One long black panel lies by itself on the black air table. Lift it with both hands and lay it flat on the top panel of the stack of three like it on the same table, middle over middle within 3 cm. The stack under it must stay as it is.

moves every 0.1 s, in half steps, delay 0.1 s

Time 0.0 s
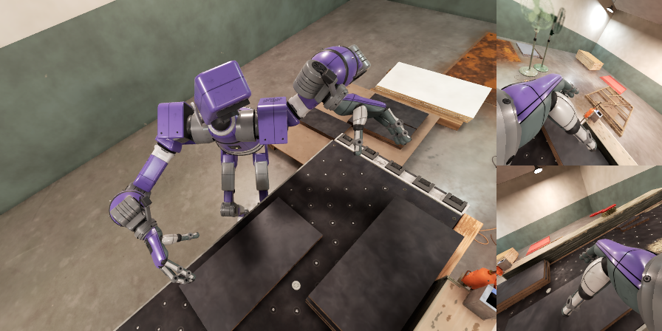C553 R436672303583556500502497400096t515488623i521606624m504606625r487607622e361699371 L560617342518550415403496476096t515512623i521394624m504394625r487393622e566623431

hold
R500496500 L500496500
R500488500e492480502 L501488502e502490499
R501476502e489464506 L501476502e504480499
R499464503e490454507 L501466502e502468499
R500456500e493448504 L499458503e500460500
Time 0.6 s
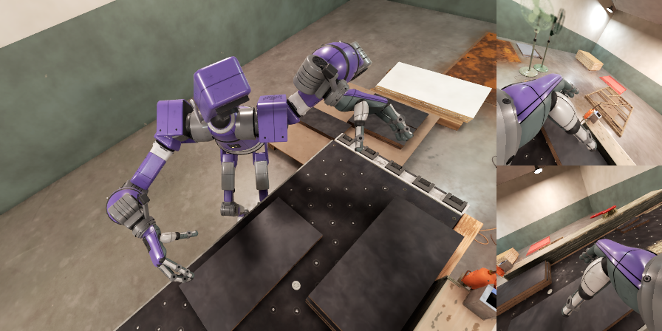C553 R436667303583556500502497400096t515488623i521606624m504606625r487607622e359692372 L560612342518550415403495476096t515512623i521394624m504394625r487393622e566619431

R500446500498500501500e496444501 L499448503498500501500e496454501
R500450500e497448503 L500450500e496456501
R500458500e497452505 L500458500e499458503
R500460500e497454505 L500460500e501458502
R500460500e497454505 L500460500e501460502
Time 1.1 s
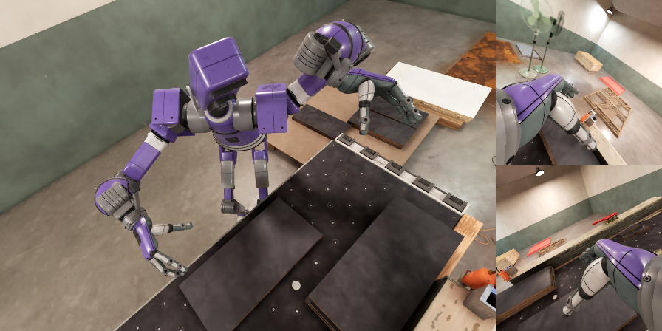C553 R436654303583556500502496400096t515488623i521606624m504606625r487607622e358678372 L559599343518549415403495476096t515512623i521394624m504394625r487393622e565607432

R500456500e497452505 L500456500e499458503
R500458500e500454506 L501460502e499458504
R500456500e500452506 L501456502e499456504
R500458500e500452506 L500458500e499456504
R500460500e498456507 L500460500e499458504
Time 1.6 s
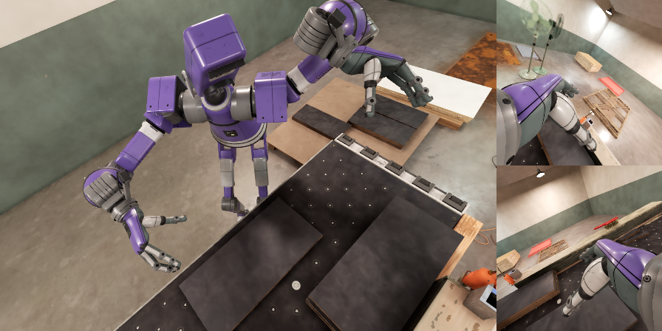C553 R436642303583556500502496400096t515488623i521606624m504606625r487607622e358664374 L560587343518549415403495476096t515512623i521394624m504394625r487393622e565595433

R500458500e500454506 L501460502e499458504
R500458500e501454508 L501460502e499456504
R501462502498500501500e499456511 L500462500e502456506
R501460502e499452511 L500460500e500454506
R500464500e502452512 L500462500e500454506
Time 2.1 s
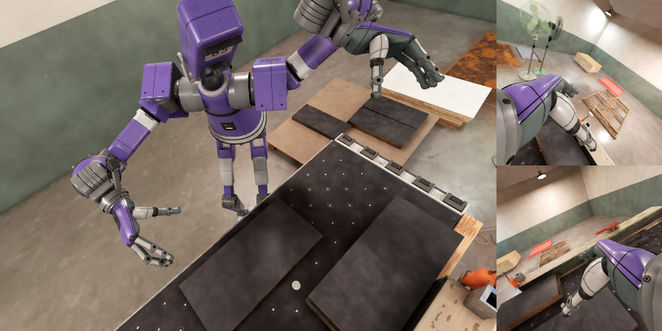C553 R436630304583556499502495400096t515488623i521606624m504606625r487607622e358651376 L560576343518549415403495476096t515512623i521394624m504394625r487393622e564582434

R499464498e502452512 L500462500e500452506
R499468498502500499500e502452514 L499466498e499452504
R499480498e504458518 L498478494e503454503
Re502474514 L498492492e504470499
R501502497502500499500 L500498494502500499500
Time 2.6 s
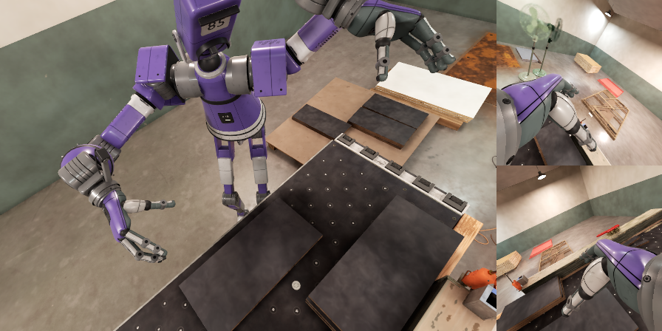C553 R436623303583556500503496400096t515488623i521606624m504606625r487607622e359639380 L559568342518549415403495476096t515512623i521394624m504394625r487393622e565570435

R499510498 L501504496
R500496500
hold
hold
hold
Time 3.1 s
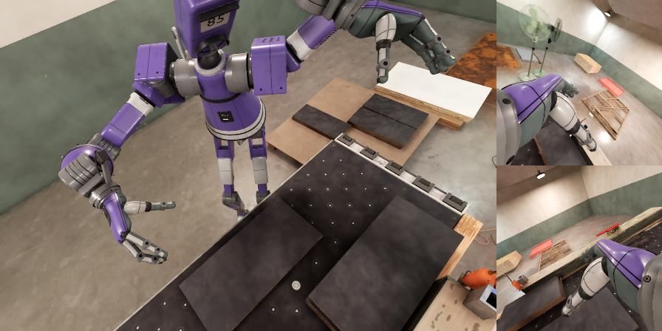C553 R436624303583555500502497400096t515488623i521606624m504606625r487607622e359640380 L559569342518550415403496476096t515512623i521394624m504394625r487393622e565570434

L499504498500502500500
L499516492503504503500
L500530485506506506500
L499544477507510508500e521526479
L497560472510512512500e527538473
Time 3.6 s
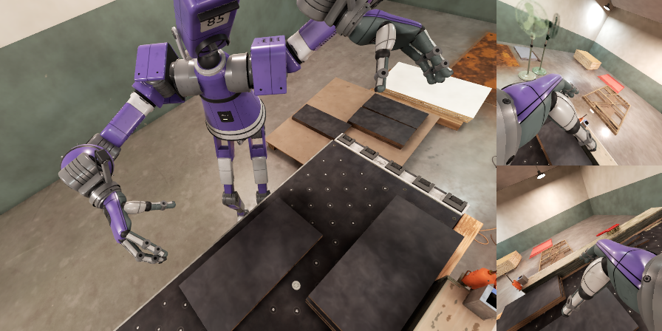C553 R436624303583555500502497400096t515488623i521606624m504606625r487607622e359640380 L559575339512554417402492481096t515512623i521394624m504394625r487393622e567573431

L495574466513516515500e528544470
L490588463514518517500e532554469
L485598467515520520500e532562469
L480614469516522524500e531576467
L474620472517522526500e530586469
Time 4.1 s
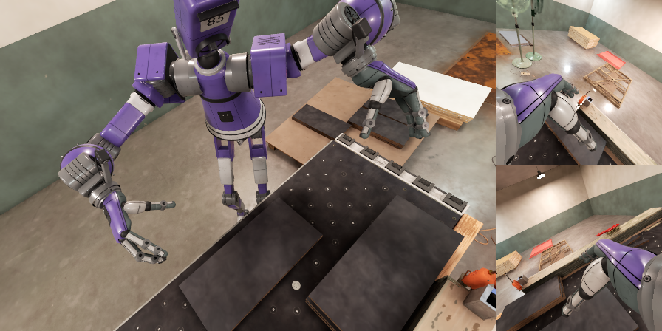C553 R436624303583555500502497400096t515488623i521606624m504606625r487607622e359640380 L555601330487565425403477496096t515512623i521394624m504394625r487393622e576589423

L467632477518524530500e527596473
L462636485517524532500e523606480
L455638496515522535500
L447638506515522539500e509622495
L442632516515520539500e501622508
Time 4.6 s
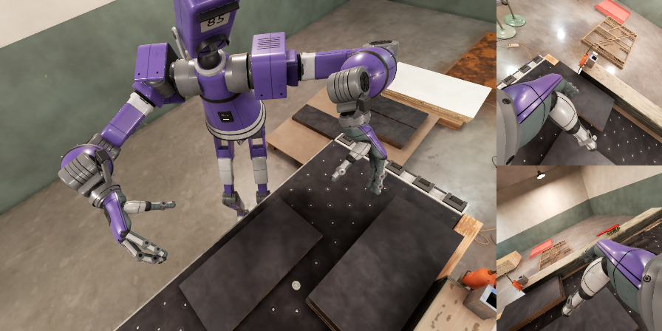C553 R436624303583555500502497400096t515488623i521606624m504606625r487607622e359640380 L541639327451565442416447511096t515512623i521394624m504394625r487393622e581619418

L437628526513518540500
L433620534511514543500
L433608540510510543500
L435596546508506544500
L436584548505502542500
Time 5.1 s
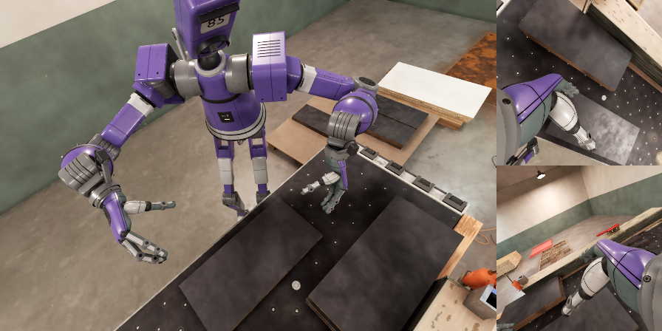C553 R436624303583555500502497400096t515488623i521606624m504606625r487607622e359640380 L523670338423544455445417512096t515512623i521394624m504394625r487393622e574653427

L437574552505500541500
L443560552504496539500e440576574
L447550551503494537500e432566576
L454540546502492533500e431554573
L460534544502488531500e432542570
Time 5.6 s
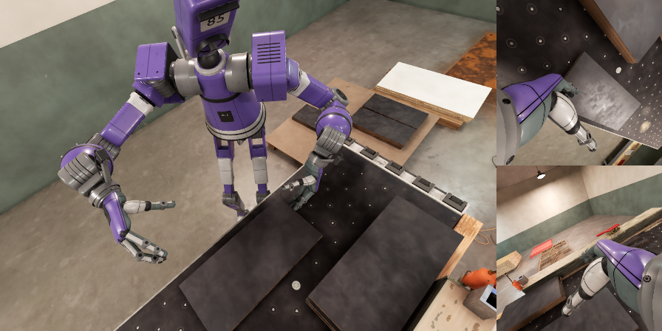C553 R436624303583555500502497400096t515488623i521606624m504606625r487607622e359639380 L507685351414515452478403508096t515512623i521394624m504394625r487393622e557673448

L465528543503486528500e432534570
L472518536501486523500e435524561
L478512530500488519500e439516553
L483512526502488518500e444510549
L486510523500488515500e451506543
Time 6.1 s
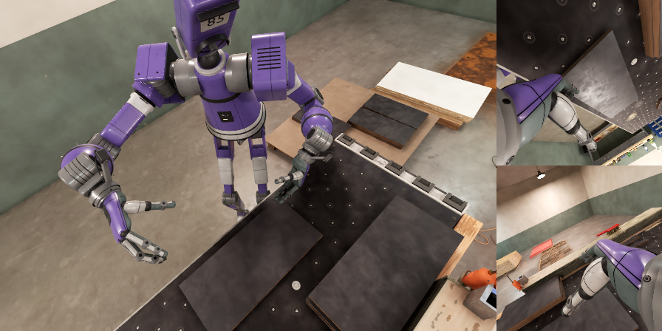C553 R436624303583555500502497400096t515488623i521606624m504606625r487607622e359640380 L500689361419497441500400506096t515512623i521394624m504394625r487393622e539679464

L489506518499490511500e460502534
L494504513501492508500e468502525
L497502509500494506500
L498502507501496504500
hold
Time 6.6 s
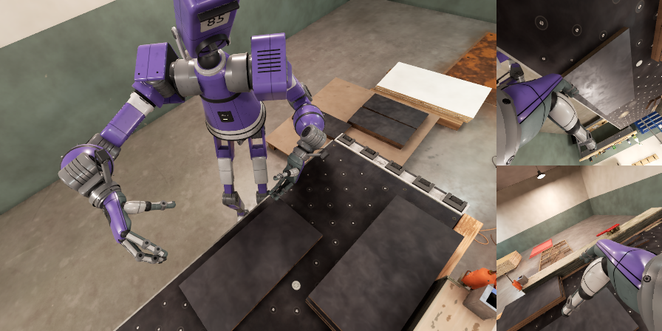C553 R436624303583555500502497400096t515488623i521606624m504606625r487607622e359640380 L498690364424491435506400506096t515512623i521394624m504394625r487393622e531680471

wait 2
Rt511507502i500505498m500502500
Rt543533499i502515493m500510498r499506498
Rt559563483i504530481m500524494r498514495
Rt545585463i505529479m500538483r497528485
Rt502586452i504524478m500535480r496530480
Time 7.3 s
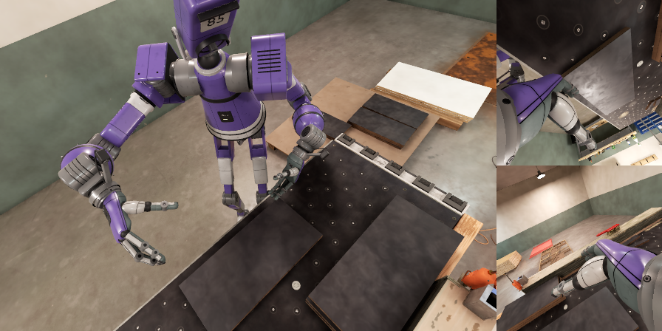C553 R436624303583555500502497400081t567530617i524627613m504624622r486617618e359640380 L498690364424492435506400505096t515512623i521394624m504394625r487393622e531680471

Rt484557466m501517488
Rt484526483i501505495m501508492r498507494
Rt491509494i500497502m500501498
Rt498501500i498475514m500487508r501491507
Rt501497503i497453512m500459516r502472513
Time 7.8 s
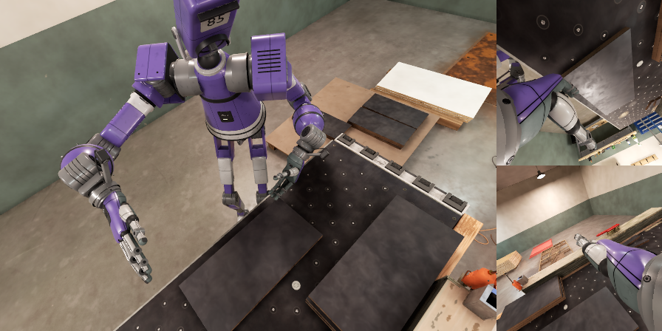C553 R436624303583555500502497400028t560602575i526639602m504651605r483641602e359640380 L498690364424492435506400505096t515512623i521394624m504394625r487393622e532680471

Rt504494505i497451502m500449509r503451509
Rt503496503i499465492m500453497r503450497
Rt503497501m500472492r502468493
Ri500494497
Rt501499501i500498499m500495498r500495497
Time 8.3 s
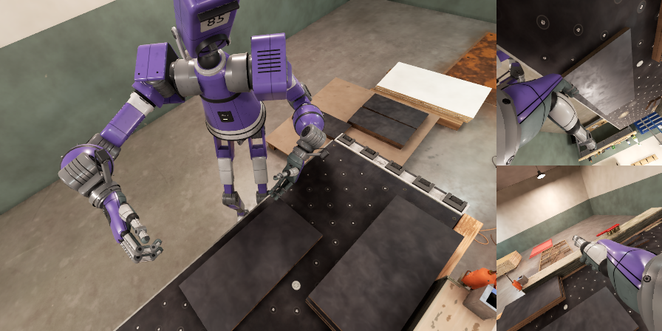C553 R436624303583555500502497400000t563597579i523582605m505587612r487582608e359640380 L498690364424492435506400505096t515512623i521394624m504394625r487393622e532680471

Rt501499501
R502500499501500497500
R509498501504500492500
R521496502512500484500e505502496
R534492502519500473500e509502495
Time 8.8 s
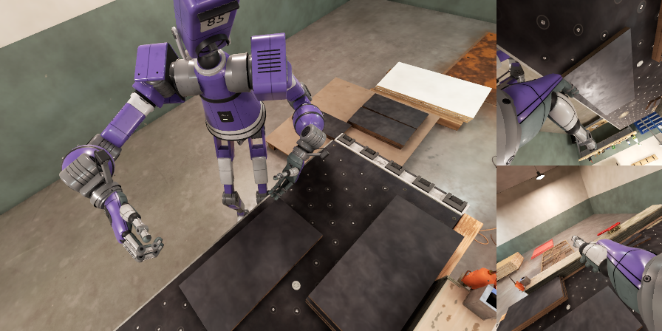C553 R438624303587550503502501400000t565595580i523581605m505584611r486578605e360640379 L498690364424492435506400505096t515512623i521394624m504394625r487393622e532680471

R542488501526502462500e513508494
R549486501534502456500e516512491
R555482501544500446500e522516489
R558476498553500437500e525516488
R558476492562502430500e530518488
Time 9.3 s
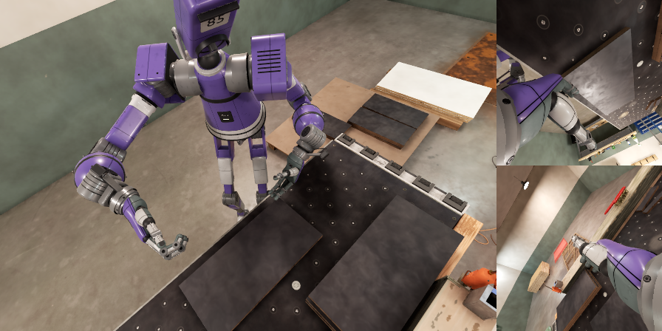C553 R453617304599502512510535407000t565595580i523581605m505584611r486578605e365643377 L498690364424492435506400505096t515512623i521394624m504394625r487393622e532680471

R554478485571502427500e532522490
R550482478582500421500e536522488
R543490470590498419500e538524488
R536500461596498419500e539524490
R533516454605496416500e543524490
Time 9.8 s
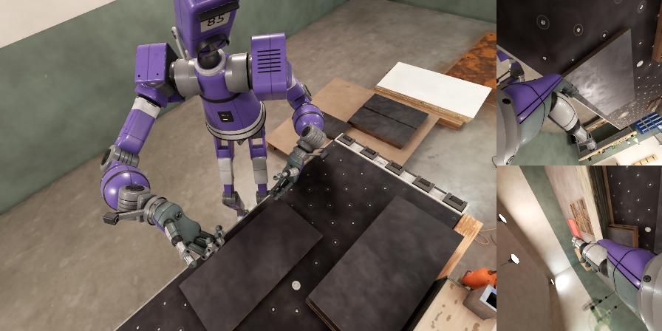C553 R465611295572433482554570454000t565595580i523581605m505584611r486578605e375650373 L498690364424492435506400505096t515512623i521394624m504394625r487393622e531680471

R530534449607496415500e544522492
R529556447612496416500e544524494
R530576450614498417500
R535594457616498417500
R538610467614500417500
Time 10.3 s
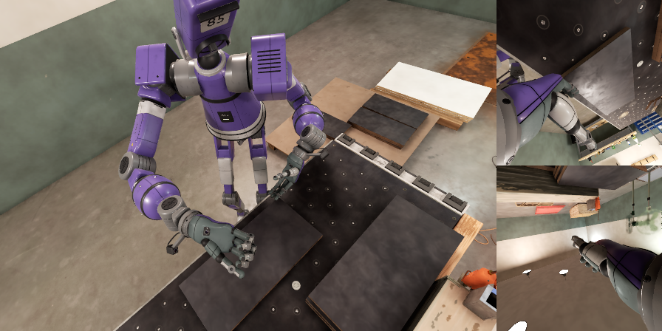C553 R471628279520455413597519512000t565595580i523581605m505584611r486578605e388656371 L498690364424492435506400505096t515512623i521394624m504394625r487393622e532680471

R542620480609504421500e549520501
R544622494605508427500e544516501
R544620507598512431500e540514502
R547620521595514436500e540514502
R545610530587518443500e539510504
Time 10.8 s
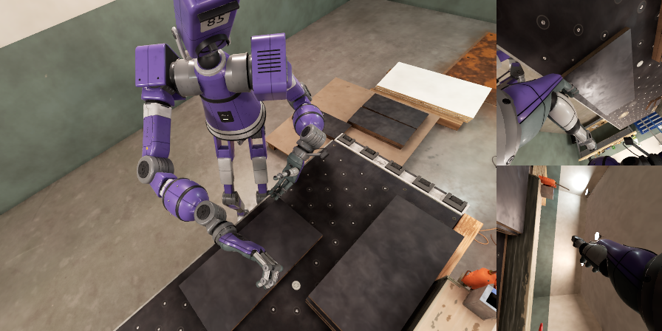C553 R483665278509541409584448485000t565595580i523581605m505584611r486578605e401661372 L498690364424492435506400505096t515512623i521394624m504394625r487393622e532680471

R543602537578520450500e535510504
R540588540570520457500e530508503
R534578540562520465500e527508504
R529560537550518473500e522504503
R523548533539514479500e518504505
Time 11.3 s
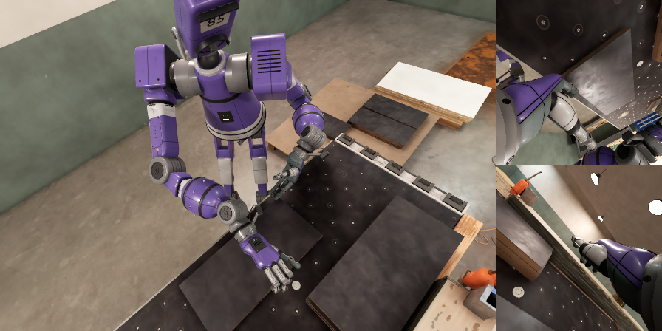C553 R494690290519583447554446435000t565595580i523581605m505584611r486578605e409664373 L498690364424492435506400505096t515512623i521394624m504394625r487393622e532680471

R516536524529512485500e514502504
R510522518520508489500e509500501
R505512509511504494500e504500501
Re502500499
hold
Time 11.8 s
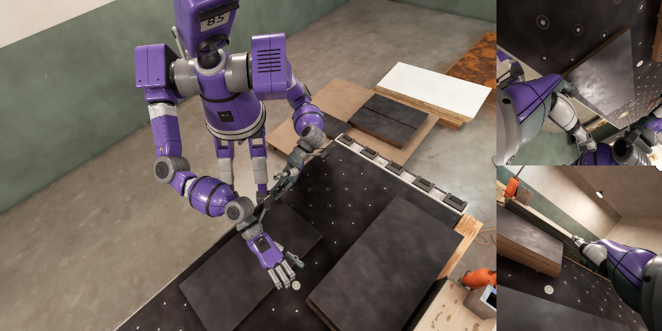C553 R497696294524588460545453424000t565595580i523581605m505584611r486578605e411664374 L498690364424492435506400505096t515512623i521394624m504394625r487393622e531679471

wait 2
R500500500
R500504500 L496502501t500496501i500504501m500504500r500505500
R501514502 L488504508t500490501i500510501m500510500r500510500
R499528503 L478510516t500489501i500512501m500512500r500512500
R499544503e504510507 L464516524t500487500i500512500m500512500r500512500
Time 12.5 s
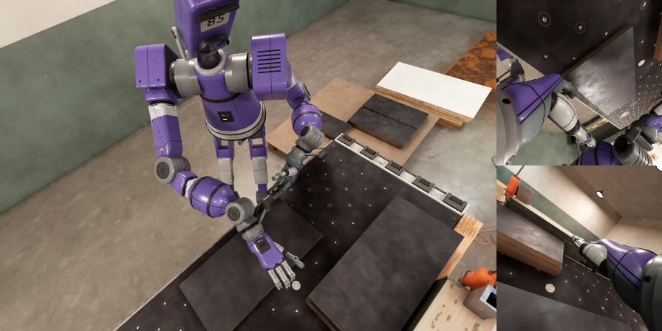C553 R496699295524588460545453424000t565595580i523581605m505584611r486578605e412665375 L495691366424492435506400506085t515503624i521404626m504403625r488402622e529679473

R499556503e504502501 L453522532t500489500i500510500m500512500r500511500e481480538
R499564503e506500500 L451526537t500493500i500503500m500502500r500506500e490470541
R499564503e511502503 L453528538t500498500m500501500r500501500e500466538
R499560503e516506505 L460532538t500498500i500501500m500501500r500502500e498468534
R498554501e520508508 L465536536t500488500i500507500m500505500e495474529
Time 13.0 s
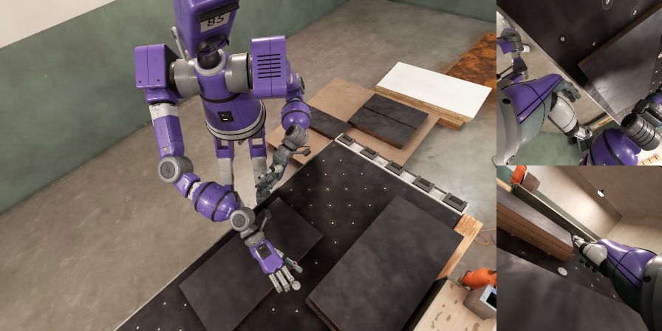C553 R496715295524588460545453424000t565595580i523581605m505584611r486578605e414666376 L483699375424491435506400506067t515493624i521411626m504411625r488412622e526672483

R498546501e520510510 L474540529t500499500i500503500m500503500e504480518
R498532501 L483542520t500494500i500503500m500503500e517486507
R498522501 L491548511500500500500t500505500i500499500m500501500
R499512503 L499548503i500499500
R492506509 L503544497
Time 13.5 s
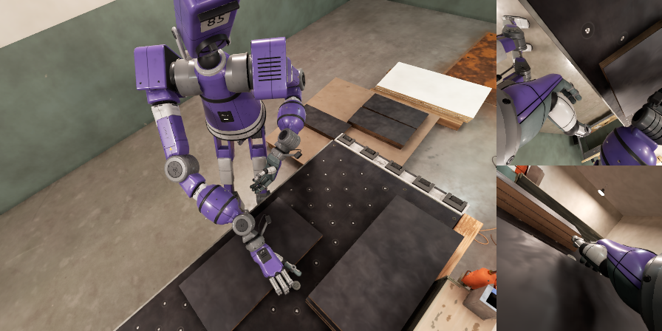C553 R496724295524588460545453424000t565595580i523581605m505584611r486578605e418669378 L479711380424491435507400506060t515490625i521415626m504415625r488414622e527670485

R487502517 L506538494
R479500526 L506532492
R471500533 L506524492
R463500541 L505514496
R460500546 L502506499
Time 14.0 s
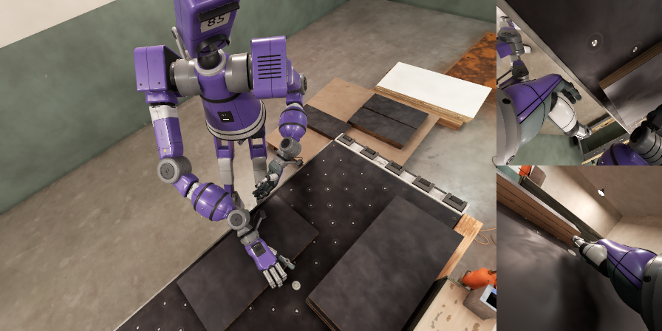C553 R489724303524588460545453424000t565595580i523581605m505584611r486580606e406673381 L481719378424491435507400506062t515491625i521415626m504415625r488414622e529673481

R458500547r501497500
R458502547
R460502546e444508522
R463500541r500497499
R469500535
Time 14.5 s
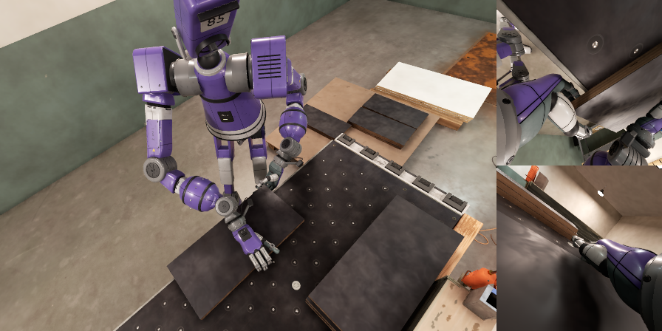C553 R478724316524588459545453424000t565595580i523581605m505584611r487579606e390676388 L480719378424491435507400506062t515491625i521415626m504415625r488414622e529673481

R479500526
R488500514
R494498506
R500488500
R502472493
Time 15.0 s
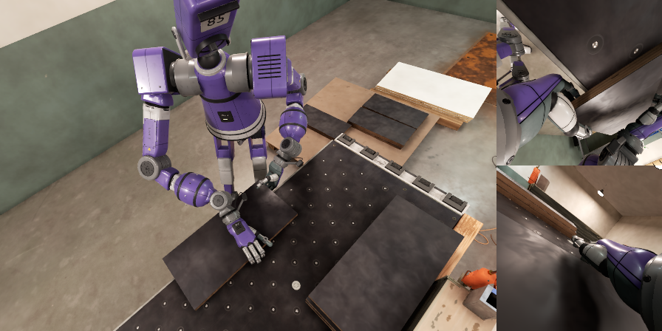C553 R475723319524588460545453424000t565595580i523581605m505584611r487578606e386677390 L480719378424491435507400506062t515491625i521415626m504415625r488414622e529673481

R498452488
R492434488r500501500
R486420488e471456469
R482412489e466450467
R478412490e468452472
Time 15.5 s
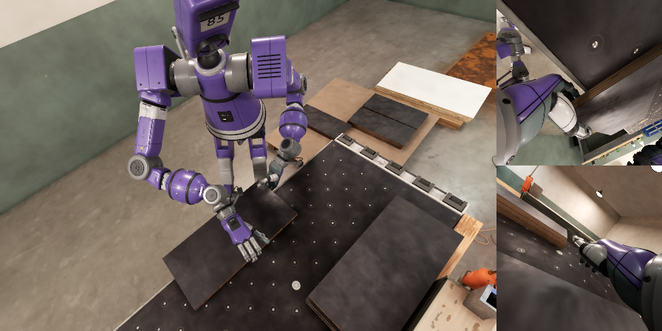C553 R472704316524588459545453424000t565595580i523581605m505584611r487578605e380667383 L480719378424491435507400506062t515491625i521415626m504415625r488414622e529673481

R480424492e474458479
R487446494
R492472496
hold
R500498500
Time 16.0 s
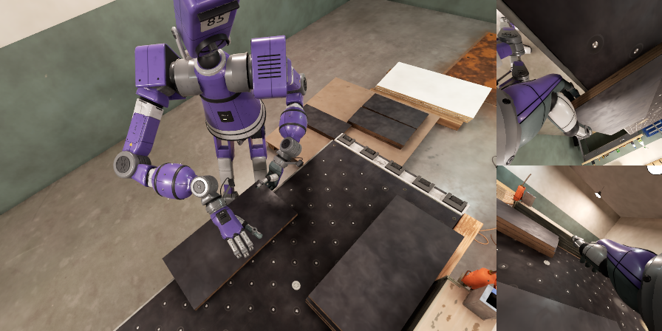C553 R469692315524588460545453424000t565595580i523581605m505584611r487578605e376661380 L480719378424491435507400506062t515491625i521415626m504415625r488414622e529673481

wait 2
Rt501499500i500500501
Rt510484510i499504509m500502502r500501502
Rt509453530i499514518m500505506r500504505
R500500500t485424542i498521517m500515512r500516513
Rt444409533i499522508m500516511r500523514
Rt448437517i499509502r501520509
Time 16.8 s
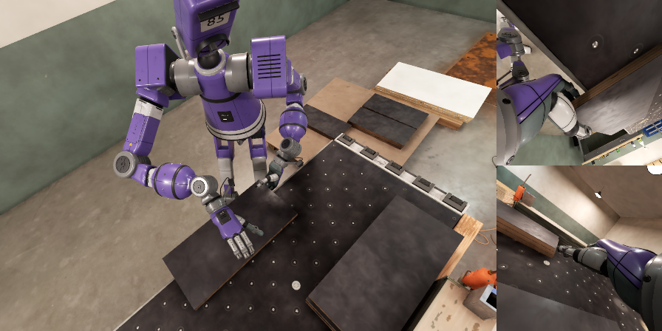C553 R469692315524588460545453424044t567539616i522600624m504595621r487589616e376661380 L480719378424491435507400506062t515491625i521415626m504415625r488414622e529673481

Rt462468502i499502500m500506502
Rt486487497m500504501r500504501
Rt492494498r500503500
hold
R497500499498500501500
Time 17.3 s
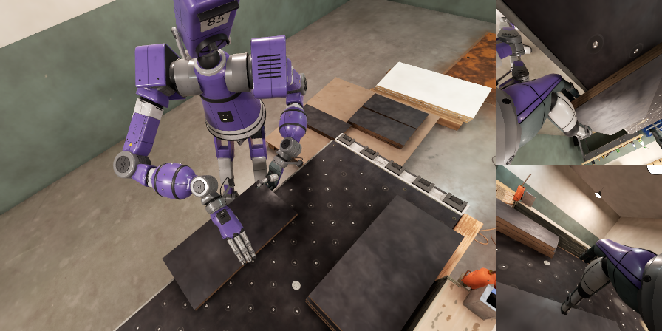C553 R469692315524588460545453424096t516489623i521605625m504606625r488606622e376661380 L480719378424491435507400506062t515491625i521415626m504415625r488414622e529673481

R492498494493496504500t500499500r500501500
R484498488486492509500e488506510
R471496480479490513500e483512518
R460496475473488519500e478514524
R449494472464484526500e472514530
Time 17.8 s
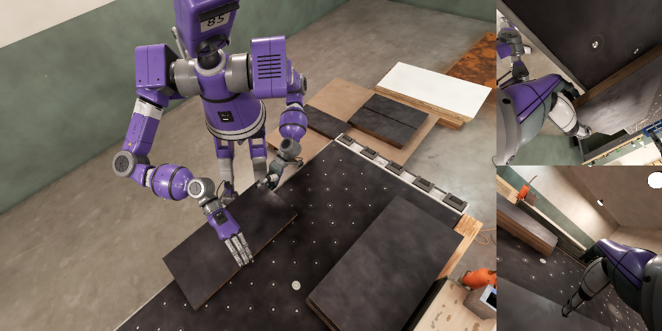C553 R464691311520584450553448433096t515488623i521605625m504606625r488607621e372662383 L480719378424491435507400506062t515491625i521415626m504415625r488414622e529673481

R436496470457482535500e468516538
R423494470449482544500e463516543
R413494471444480549500e459514549
R407496477441480559500e458510551
R400494484436480569500e457506556
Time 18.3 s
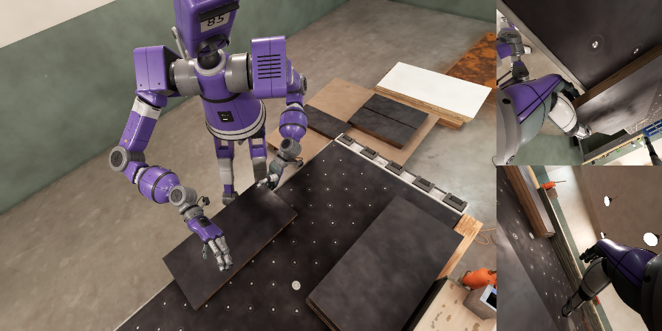C553 R443688302503558419583453469096t515488623i521605625m504606625r488607621e361666395 L481719378424491435507400506062t515491625i521415626m504415625r488414622e529673481

R400496494436478575500e456504558
R401498504435476580500e456500560
R404500516435474586500
R411500524438474587500
R418506533440470588500e464486558
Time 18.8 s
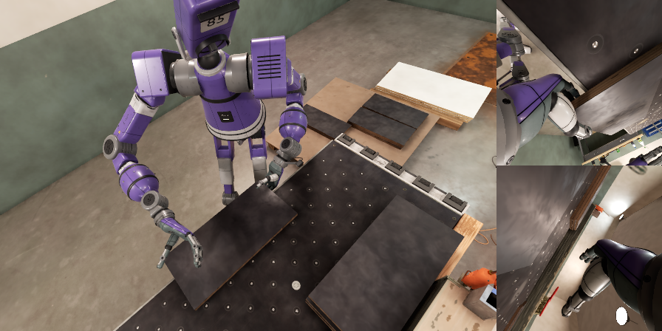C553 R419685302500506400600509501096t515488623i521605625m504606625r488607621e351665408 L480719378424491435507400506062t515491625i521415626m504415625r488414622e529673481

R431512541445468583500e468482552
R437516545450466581500e469478548
R444518547457466575500e473476540
R450520547462464567500
R458518547468466558500
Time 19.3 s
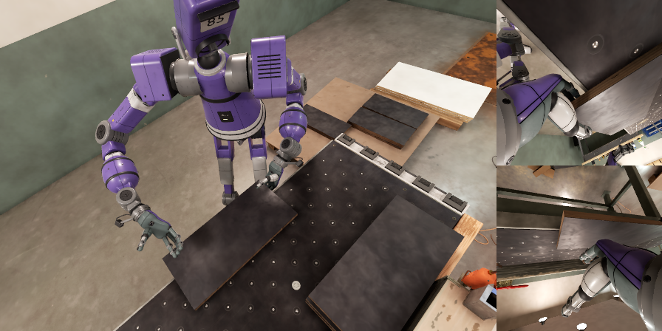C553 R400688316547472416555583504096t515488623i521605625m504606625r488607621e341658424 L480719378424491435507400506062t515491625i521415626m504415625r488414622e529673481

R465520543474470550500
R473516534481474538500
R477514526486480528500e492492515
R485510518492488520500e495496510
R494504508497494509500
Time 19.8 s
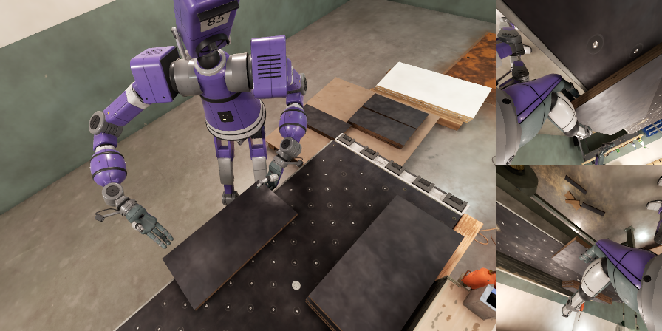C553 R393693326575482436520598495096t515488623i521605625m504606625r488607621e338654429 L480719378424491435507400506062t515491625i521415626m504415625r488414622e529673481

hold
hold
hold
hold
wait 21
R500510500t500509502i500495501m500495500r500495500 Lt500496500i500504500m500505500r500504500
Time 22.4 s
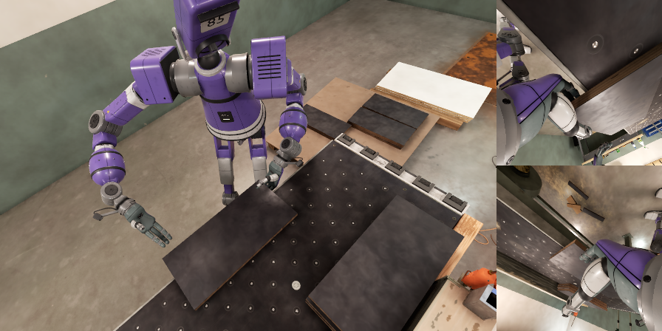C553 R393693327576483437518598494096t515488623i521605625m504606625r488607621e338653429 L480719378424491435507400506062t515491625i521415626m504415625r488414622e529673481

R502524499t500515502i500490501m500490500r500489500 Lt500490500i500509500r500510500
R504544499t500515501i500489500m500488500r500488500 Li500510500m500505500r500505500
R503560497t500511500m500488500r500488500 Lt500496500i500505500m500505500r500505500
R505570496501502497500t499509499i500493499m500488500r500488500 Lt500498500i500503500m500505500r500503500
R507568496t499511500i500489500m500488500r500488500 Lt500496499i500504499m500502499
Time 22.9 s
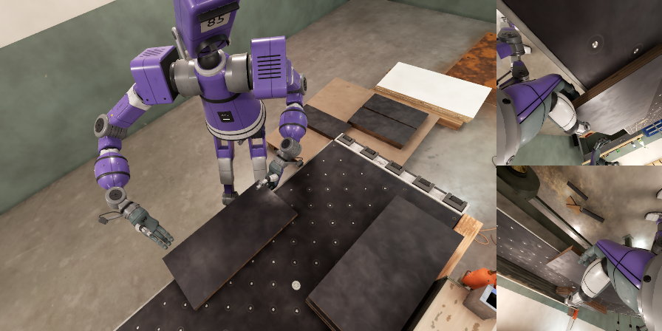C553 R393704326576483437518598494072t516505625i521592625m504592625r488592621e343662428 L480719378424491435507400506045t515483625i521424626m504422625r488421622e529673481

R510558491t500512500i500488500m500488500r500488500 Lt500499500i500501500m500502500
R514546485t500511500i501488500m500488500r500488500 Lt500496500i500503500m500502500r500505500
R521528474t500499500i501500500m499500500r500495500 L502498499t501488498i500508499m500505500
R528514468t500506499i500495500m500498500r500495500 L503496501t500497500i500502500m500504500
R531508465t500499500i500497500m500497500r500498500 L503496501500502500500t500493499i500504500r500501500
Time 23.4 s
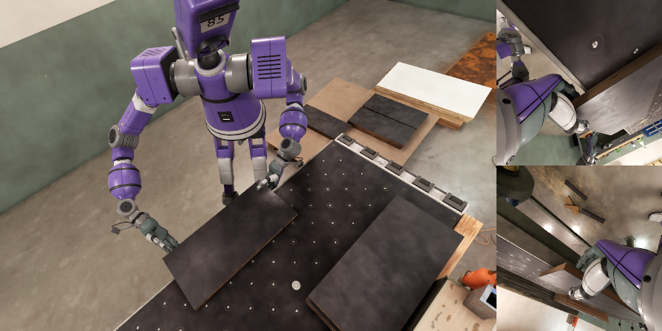C553 R398716322576482437519598494048t515516625i521579625m504578625r488576621e351671422 L481718378424491435506400506031t516475624i521431625m504427625r488428622e529673481

R529506466t500504500i500495500m500495500r500497500 L503496501t499504501i500497501
R524504471t500501500i500499500m500499500 L503498501
R520502477t501513498i500493499m500498499
R517502482t500501500i500498500m500498500
R512500486t500505499i500496499 Lt500501500
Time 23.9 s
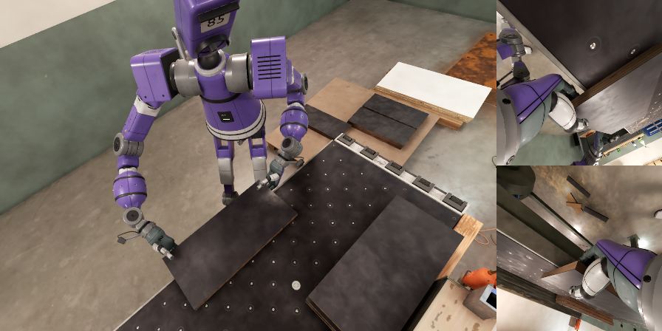C553 R405718314576482437519598495033t515525624i521572625m504574625r488573621e356673415 L481718379424491436507400506033t515477624i521429626m504428625r488428622e530672481

Rt500495501i500502501
R501500497i500501500
L500500500
Rt500504500i500495500m500495500r500495500 Lt500495500i500507500m500505500r500505500
hold
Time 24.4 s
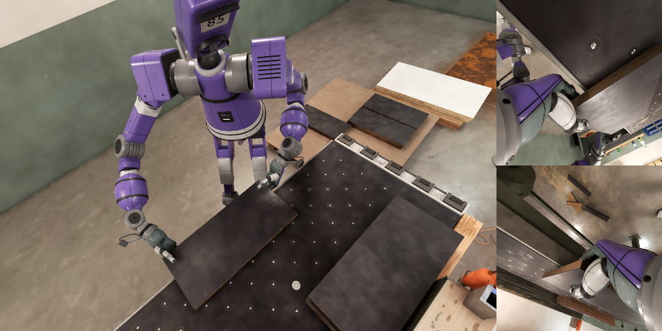C553 R406718312575482437519598495036t515521624i521572625m504573625r488573621e356673414 L481718379424491436507400506034t515478624i521429626m504428625r488428622e530672481

Rt500505500m500495500r500495500 Li500507499m500505500r500505500
Rt500504500i500495500m500495500r500495500 Lt500496500i500507499m500505500r500505500
Rt500504500i500495500m500495500r500495500 Lt500496500i500502500m500505500r500505500
Rt500504500i500494500m500499500r499500500 Lt500496500i500501500m500505500r500505500
Rt500504500i500499500m500501500r500501500 Lt500496500m499500500r500505500
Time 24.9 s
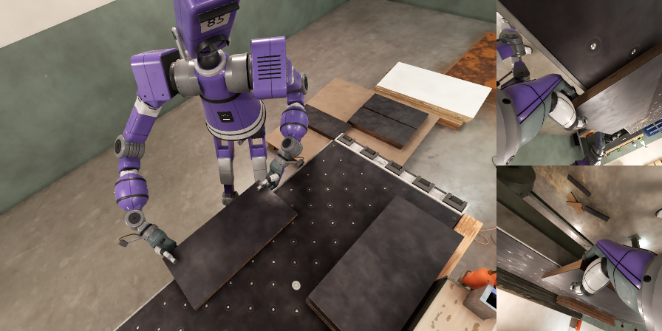C553 R406718312575482437518598495022t515529624i521565626m504566626r488566622e356673414 L481718379424491436506400506019t515470624i521436626m504436626r488436622e530672481

Rt500504500 Lt500496500m500499500r500500499
Rt499504500 Lt500496500r500500499
Rt499504500 Lt500496500
Rt500504500 Lt500496499i500504499m500503499
Rt500504500 Lt501486495i499511497m500506498r500503499
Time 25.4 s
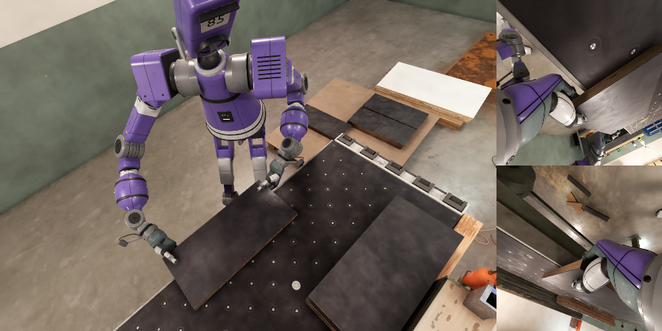C553 R406718312575482437519598495017t515534625i521566626m504568626r488568622e356673414 L481718379424491436506400506016t515466625i521435626m504435626r487436622e530672481

Rt501505499i500494499m500497499r500498499 Lt503476489i499517494m500509496r500504499
Rt502515494i499488496m500493497r500497499 Lt503473488i499518494m500510496r501505499
Rt503525489i499482494m500490497r500496499 Lt503473488
Rt503528487i499482493m500491497r500496499
Lr500505498
Ri499482494
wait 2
R500498500 L500498500
R500496500 L500496500
R500488500497500499500 L500488500
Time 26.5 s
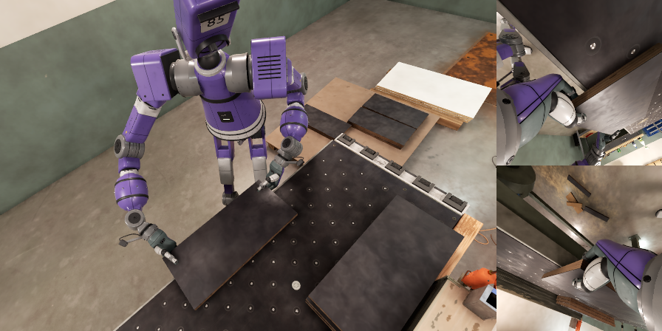C553 R406718312576483437518598495013t515536624i521564626m504566625r487566621e356673414 L481718379424492436506400506012t515464624i521437626m503437625r487437621e530672482

R502480499 L500480500
R502474499497500497500 L502474499
R503468497496500495500 L501468497i500518493r500503499
R508462491496500495500 L506462492
R512456486494500494500 L511458488
